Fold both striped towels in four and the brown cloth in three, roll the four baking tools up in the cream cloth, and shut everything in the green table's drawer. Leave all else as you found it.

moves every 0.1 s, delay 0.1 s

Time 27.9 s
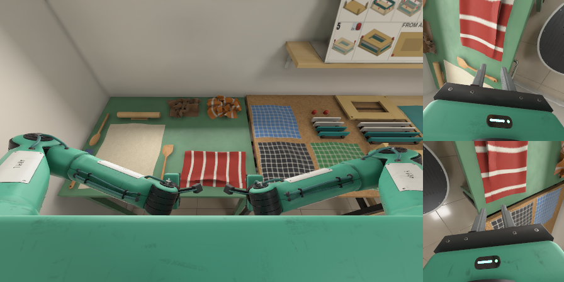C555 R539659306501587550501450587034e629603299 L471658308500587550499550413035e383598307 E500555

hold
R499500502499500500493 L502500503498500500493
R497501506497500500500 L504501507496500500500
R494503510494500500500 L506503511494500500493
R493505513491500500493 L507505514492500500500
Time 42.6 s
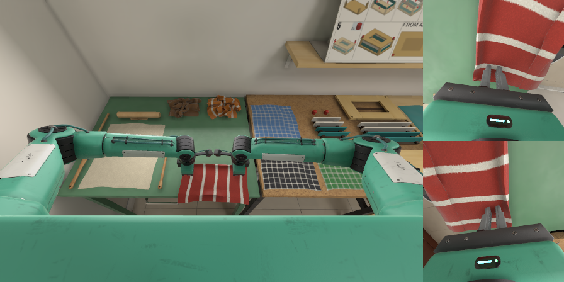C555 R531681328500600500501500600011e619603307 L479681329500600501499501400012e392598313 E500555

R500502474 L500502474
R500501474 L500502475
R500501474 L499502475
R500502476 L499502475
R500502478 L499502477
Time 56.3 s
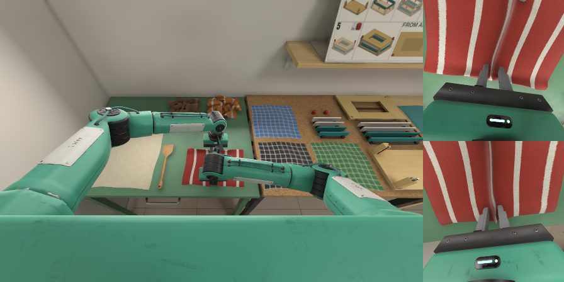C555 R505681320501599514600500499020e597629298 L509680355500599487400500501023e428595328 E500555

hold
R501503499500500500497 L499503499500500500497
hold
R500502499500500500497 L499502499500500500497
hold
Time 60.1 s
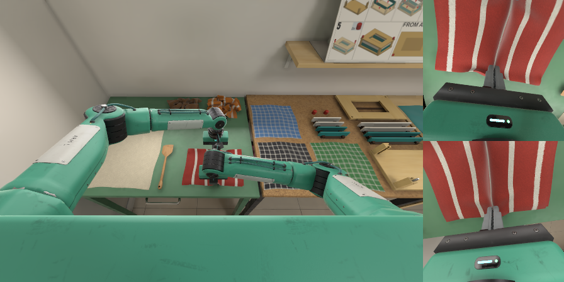C555 R505674320500599514600500499002e597627299 L509674355500599486400500501002e426592329 E500555

R499475499 L499475500
R500476499e499492509 L500476499
R500475500e499491510 L500475499
R500475500e498491510 L500475499
R499475499e499487514 L500475499
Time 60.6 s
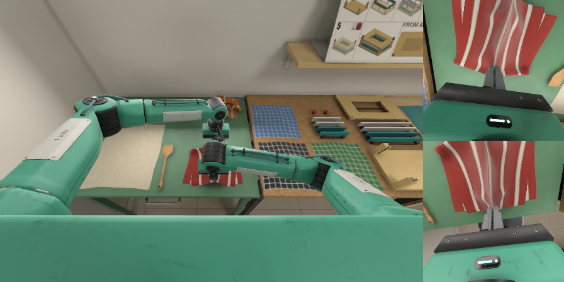C555 R505660320500599515600500499002e596623304 L509660355500599486400500502002e423584331 E500555

R499475499e500480519 L500475499
R499475499e501475522 L500475499
R500475499e501473521 L499475499
R500475499e501473520 L500475500
R500478499e502473519 L500478499
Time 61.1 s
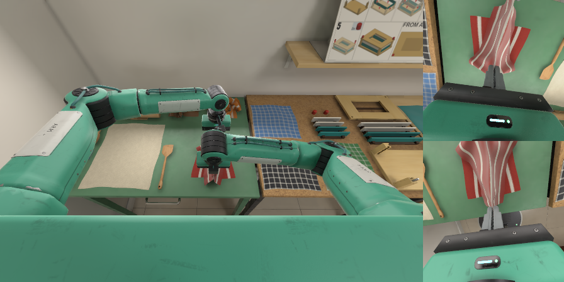C555 R505647320501599515600499499002e596611314 L509647355500599486400500502002e422578332 E500555

R499481499e502474517 L500481499
R499486499e502478513 L500486499
R500490499e502484509 L500490499
R500494499e502491505 L500494499
L500497499
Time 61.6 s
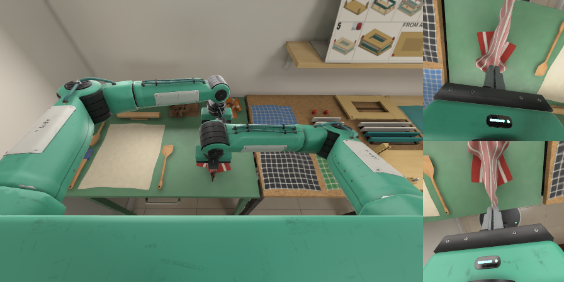C555 R505640320501599515600499499002e596601320 L509639355500599486400500502002e421574333 E500555

hold
hold
hold
hold
hold
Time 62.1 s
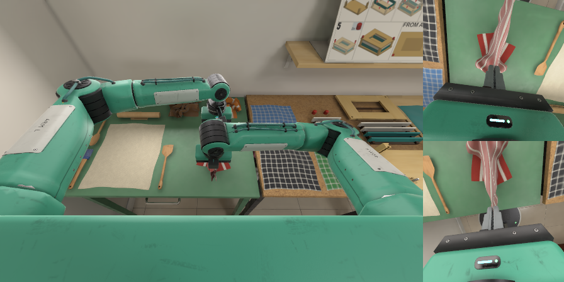C555 R505639320501599514600499499002e596600320 L509639355500599486400500502002e421574333 E500555

R500499499
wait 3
R500501501 L500501501
R500503504 L500503504
R500505508 L500505508
R500507511 L500506511
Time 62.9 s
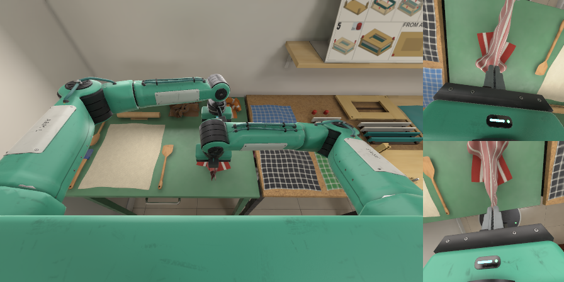C555 R505640322501599514600499499002e596601320 L509640357500599486400500502002e422575333 E500555

R501509513 L500508513
R500510514500500501500 L499510514e508502501
R500509514 L499509513
R500507512 L500507512
R500505508 L500506508
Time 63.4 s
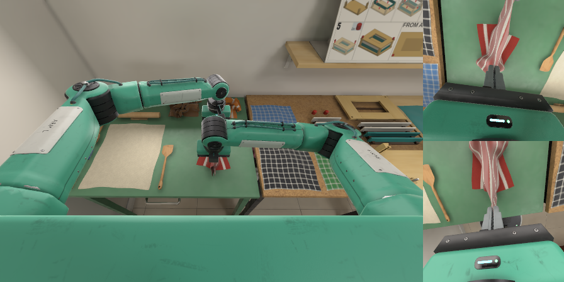C555 R505645329500599514600500499002e597601319 L509645363500599486400500502002e424576333 E500555

R500504505 L500504505
R500502502
L500499500
hold
hold
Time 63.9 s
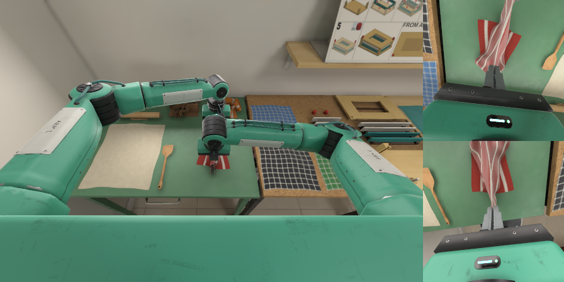C555 R505647331500599514600500499002e598601319 L509646366500599486400500502002e426577333 E500555

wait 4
L499499499500500500540
L499500499500500500540
L500500499500499500540
L500499499
L500499499500500500500
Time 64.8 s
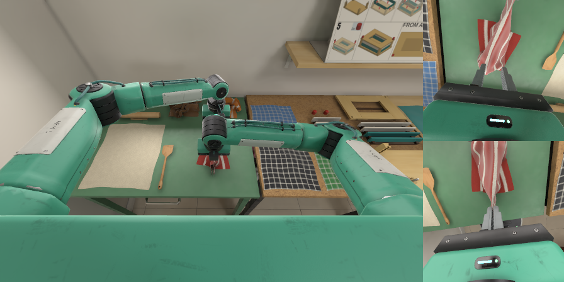C555 R505647331500599514600500499002e598601319 L509647366500599486400500501044e426577333 E500555

hold
L499498499
R500497499 L497494499501498500500
R500495499 L495489499502496500500
R499492499 L491484499502494501500
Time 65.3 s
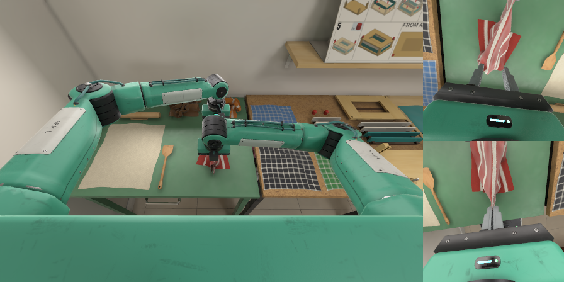C555 R505647331500599514600500499002e598601319 L508646366500599486400500500044e425577333 E500555

R499491499 L488481500503492501500
R500489499 L484480499504489501500
R500488500500501499500 L479483498504486501500
R501488503501501499500 L475490497504484501500e475492495
R501488506502500500500 L473496496503483501500
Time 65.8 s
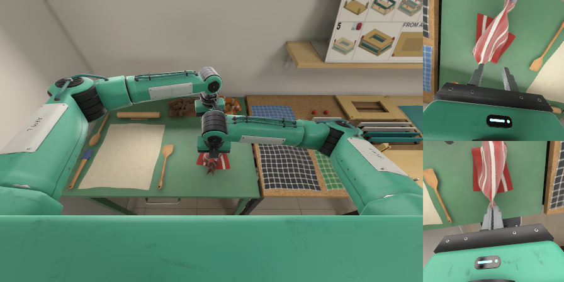C555 R505641331501599514600500499002e597599321 L500637366501600493402499480044e413571331 E500555

R503489510502500500500 L472499494502483501500
R504490513502500500500 L472500492501483501500
R505491516502500500500 L472500492501484501500
R505491519502500500500e504489503 L472499491502484501500
R505492521502500500500e504489503 L473499490502483501500
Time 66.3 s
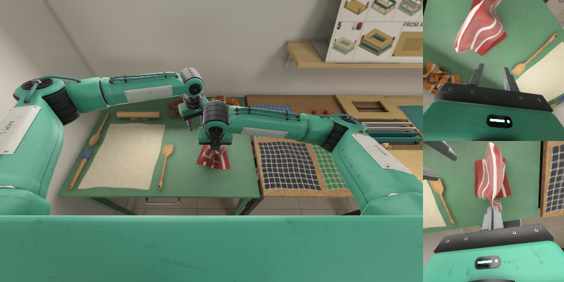C555 R507636337500598517600500499002e599596322 L487636363501600497412499453044e402571327 E500555

R505494522503500500500e503491503 L474499490502483501500
R505496521503500500500 L477500490501484501500
R505498523503500500500 L478499489501484501500
R504500525503500500500 L479499487500483500500
R504502527504500500500 L479500486500483500500e480497487
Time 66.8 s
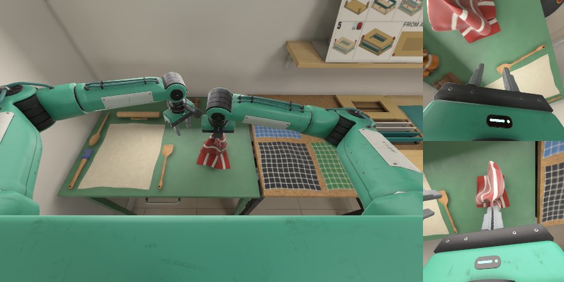C555 R510634351501598522600500499002e601591323 L472636358500600500432500426044e386570319 E500555

R504503530504500500500 L479501484500483500500e480498486
R505504532504500500500 L481501483500484501500
R504505532504500500500 L483502483499485501500
R504506533505500500500 L484502483500485500500
R503507533505500500500 L487502484500485500500
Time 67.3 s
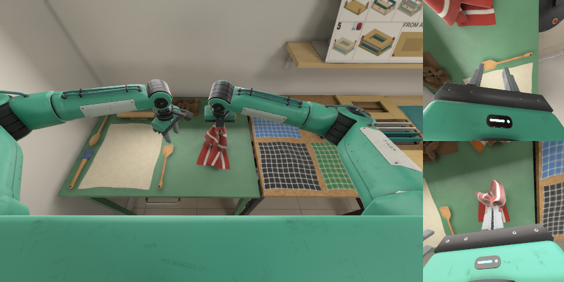C555 R512636366501596527600499499002e600590324 L462637351500600500455500411044e378570313 E500555

R503508531504500500500e494498503 L490502485500485500500
R503509531504500500500e493499503 L493503487500485500500
R503510531504500500500e491500503 L496503487500486500500
R502515529504500500500e490504502 L499504489500489501500
R502518527504500500500e490506501 L501504491500492501500
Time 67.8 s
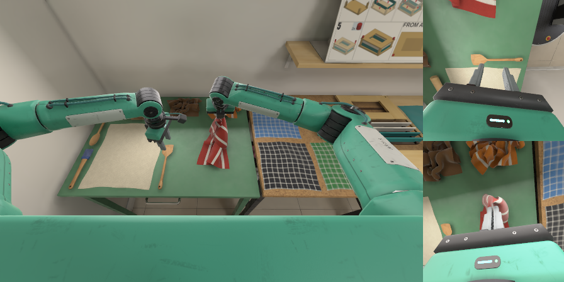C555 R513642384501594534600499499002e597590325 L457639343500600501481501402044e372572307 E500555

R501523523504500501500e489509500 L502504492499494500500
R501524521504500501500 L501504493499494500500
R501525520503500500500 L501505493500495500500
R501525518503500500500 L501505494500495500500
R500523514 L501504495500496500500
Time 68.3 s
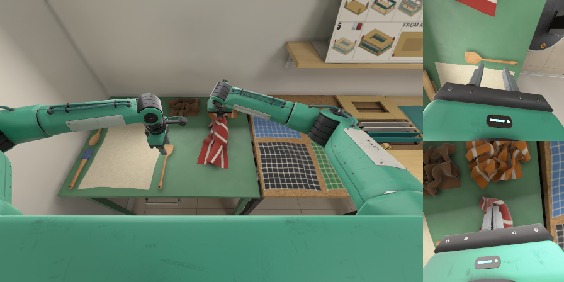C555 R513655398501592540600500499002e590595325 L457642339500600500494500400044e372574306 E500555

R501520512502500500500 L501503496500497500500
R500515509502500500500 L501502497500497500500
R501510505 L500502498
R501504502
hold
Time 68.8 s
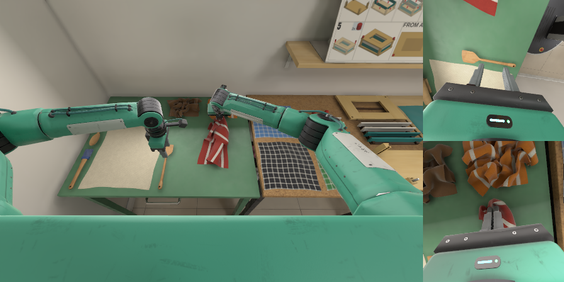C555 R513664403501591542600500499002e586598324 L457644338500600500499500400044e372575305 E500555

hold
hold
hold
hold
R501498499 L502498498
hold
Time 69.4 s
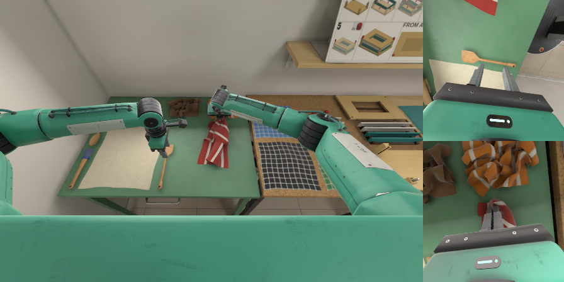C555 R513664404501591542600500499002e586598324 L457644338500600500499500400044e372575305 E500555

R501498499
hold
hold
R501499499500500500540
R501499499500500500540
R501499499500500500527
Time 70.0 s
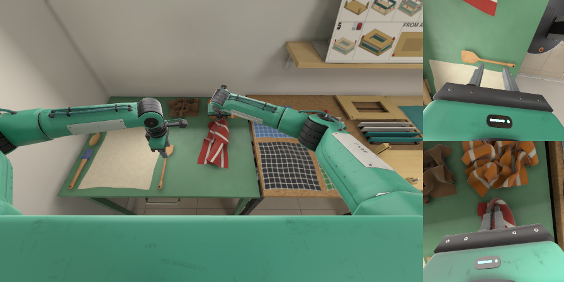C555 R513664404501591542600500499016e586598324 L458644338500600500499500400044e372575305 E500555

hold
R500497498
R500493497500498500500 L501500500
R500487495499496499500 L503501500
R501479493498494498500e504488505 L504503501
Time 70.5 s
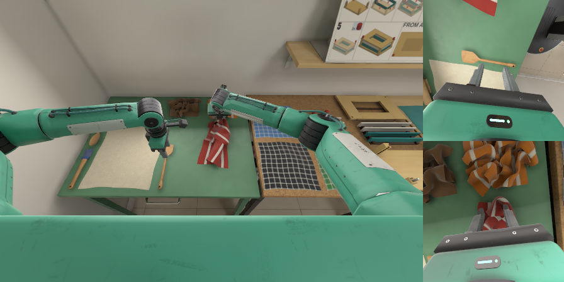C555 R513662403500591542600499500043e588597325 L458644338500600500499500400044e372575306 E500555

R501475491497492497500e506484506 L505504502
R501476487497489496500 L507505502
R502480483496486495500 L508506503501500500500
R505486481495484496500 L509507503
R507493481495484497500 L509507503500500499500
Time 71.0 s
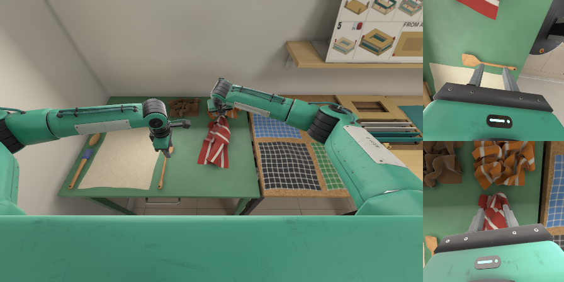C555 R514651397499593537598493520043e594590326 L461647340500600500499500400044e375577308 E500555

R509496480495483497500 L510506503500500498500
R512497480495483497500 L510506503
R513497479496484497500 L510506502500500499500
R514498479496484497500 L510506502500500498500
R514498478495484497500e517492495 L509506503e507502505
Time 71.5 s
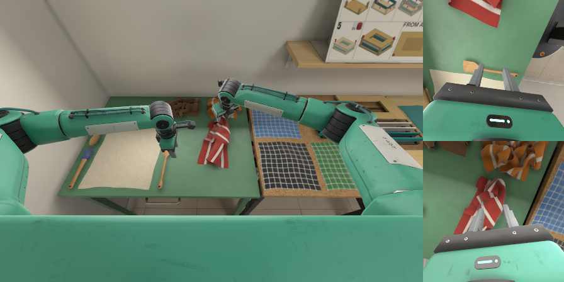C555 R518649388495596529588491547043e601588324 L465651342502600500499500400044e378580310 E500555

R514498478495484497500 L509506503501500498500
R512498478495483497500 L510506502
R510499478495483497500 L510507501500500498500
R507499478495484498500 L510507502
R505499478496484498500 L510507501500500499500
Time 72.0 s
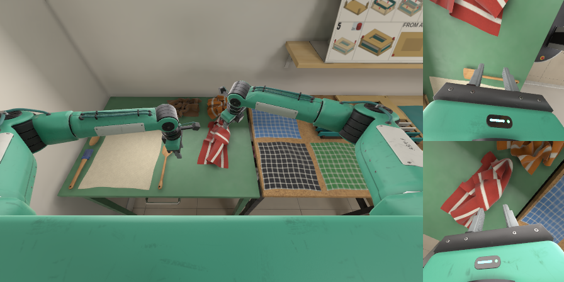C555 R525649375493598518567491574043e611585321 L471655344506600500499500400044e382583312 E500555

R504501478497483498500 L510508501500500499500
R502503478498483499500 L510508501500500498500
R501506477499483500500 L510508501
R501508477499483501500 L510507500501500498500
R501511478499483501500 L510508500
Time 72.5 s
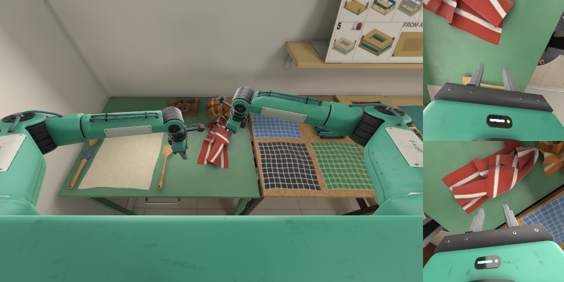C555 R526651365491599512543494590043e615585318 L476659345508600500499500400044e385586314 E500555

R500514477499482500500e505503496 L511509501500500498500
R500516477499482500500e504502497 L511509501
R500517477498483500500 L510508501500500498500
R500519477498483500500 L510508500
R500520477499483500500 L510509500
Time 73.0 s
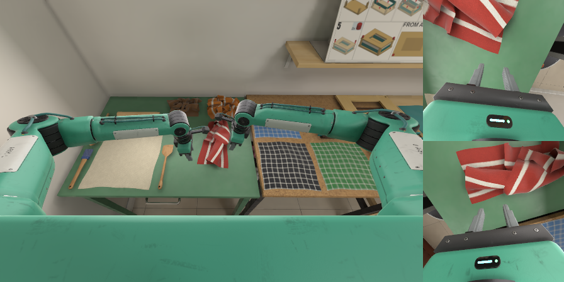C555 R527658354487599506512496599043e619586316 L481664346511599500499500400044e389589315 E500555

R500518480499485501500 L509508500500500499500
R499516483499488501500 L508507500500500498500
R499511487500491500500 L506504499
R499508490500493500500 L504503499
hold
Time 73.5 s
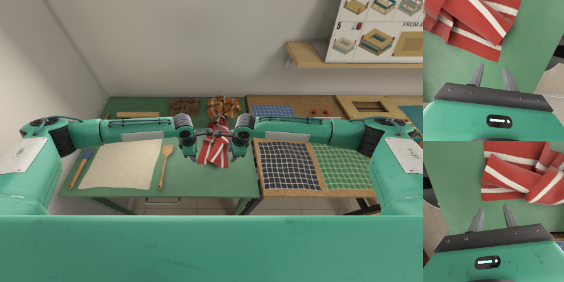C555 R526668344486599501485497599043e619591313 L486668346513599500499500400044e393593316 E500555

R500501498
hold
R500499499
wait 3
L499499499
hold
hold
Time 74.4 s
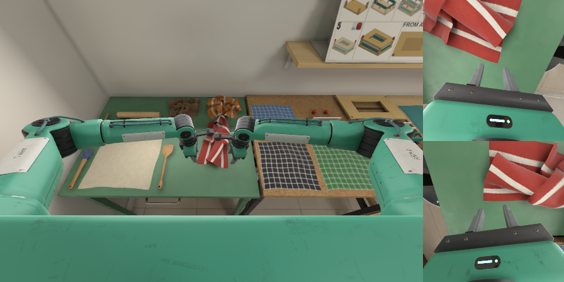C555 R526669343486599500484498599043e619591313 L486669346513599500499500400044e393593316 E500555

R499500499 L500500500
R497502499500502499500 L502502500501501500500
R495504499499504499500 L504504501501502500500
R493507499499506499500 L505507502501504500500
R491510499499508499500 L507510503501506500500
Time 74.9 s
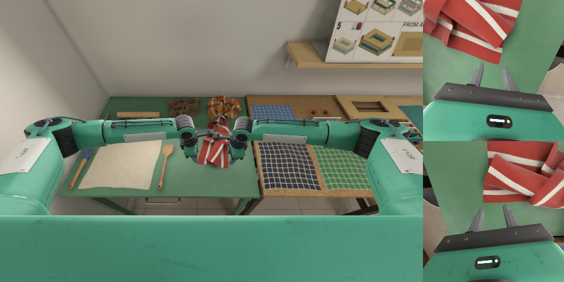C555 R524671343487599500489499599043e617592314 L487671347514599500496501400044e394594316 E500555

R490512498499509499500 L508512503501506501500
R490510499499509499500 L507511503501506501500
R492508499499508499500 L506508502501505500500e510501505
R494506499499506500500 L504505502501504500500
R496503498500503500500 L502502501
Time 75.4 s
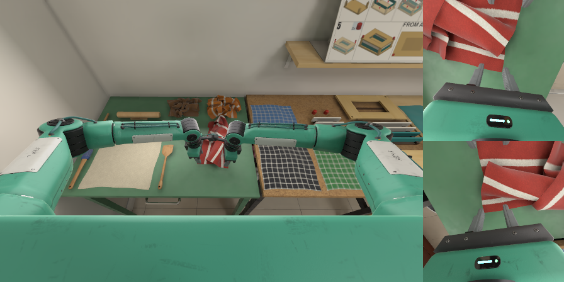C555 R520676343488599499503501600043e612596315 L490676349513599500487502401044e399595318 E500555

R499500499
hold
hold
R501506499 L500505499
R501512499 L500510499499500501500
R500509499 L500507499
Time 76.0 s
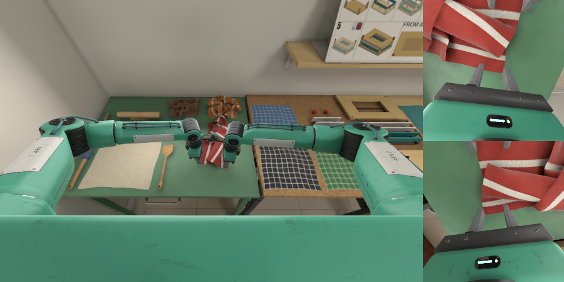C555 R519677343488599500505501600043e611598315 L491677349513599501486502401044e400596319 E500555

hold
R500500499
hold
hold
L500500499
